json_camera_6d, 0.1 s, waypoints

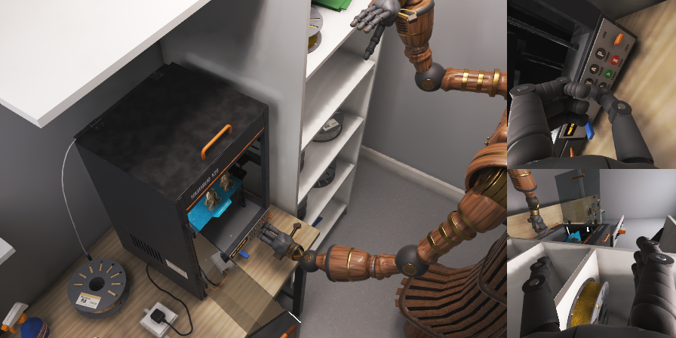R 323 -373 1408, -59 80 -10, -32 -34 -88, 126, tips 0 -75 145, 23 74 147, 0 74 147, -23 74 147. L 33 234 1798, -69 -34 64, 44 51 74, 0, tips 0 1 145, 23 -11 108, 0 -11 108, -23 -11 108. Camera 1611, -3 -64 -77
{"right": {"position": [0.323, -0.373, 1.408], "rotation": [0.739, 0.496, -0.457, -0.316, -0.343, -0.884], "gripper": 0.126, "thumb": [0.000, -0.075, 0.145], "index": [0.023, 0.074, 0.147], "middle": [0.000, 0.074, 0.147], "ring": [-0.023, 0.074, 0.147]}, "left": {"position": [0.033, 0.234, 1.798], "rotation": [0.575, -0.793, 0.200, 0.438, 0.505, 0.743], "gripper": 0.000, "thumb": [0.000, 0.001, 0.145], "index": [0.023, -0.011, 0.108], "middle": [0.000, -0.011, 0.108], "ring": [-0.023, -0.011, 0.108]}}

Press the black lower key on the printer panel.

{"right": {"position": [0.323, -0.374, 1.409], "rotation": [0.739, 0.497, -0.455, -0.316, -0.341, -0.885], "gripper": 0.126, "thumb": [0.000, -0.075, 0.145], "index": [0.023, 0.074, 0.147], "middle": [0.000, 0.074, 0.147], "ring": [-0.023, 0.074, 0.147]}, "left": {"position": [0.033, 0.235, 1.798], "rotation": [0.583, -0.789, 0.195, 0.433, 0.505, 0.747], "gripper": 0.000, "thumb": [0.000, 0.001, 0.144], "index": [0.023, -0.010, 0.109], "middle": [0.000, -0.013, 0.109], "ring": [-0.023, -0.011, 0.108]}}
